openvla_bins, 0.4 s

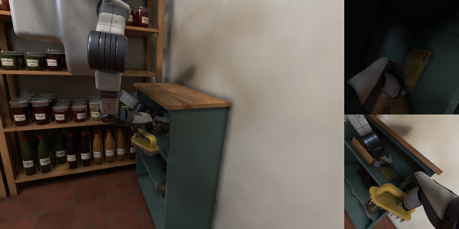R -116 82 802, 21 78 59, 61 -57 55, 17, tips 15 28 124, 21 60 125, 4 59 125, -12 59 122, -28 57 109. L -19 94 1114, 28 72 63, -96 24 15, 40, tips 15 -19 124, 21 -74 125, 4 -74 125, -12 -71 122, -27 -76 109. Camera 982, 6 -96 -29

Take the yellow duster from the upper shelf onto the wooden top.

128 128 128 128 128 128 4 128 128 128 128 128 128 128 128 128 128 128 128 128 128 128 131 129 128 139 127 140 112 128 128 128 128 128 128 128 128 128 128 128 128 128 128 128
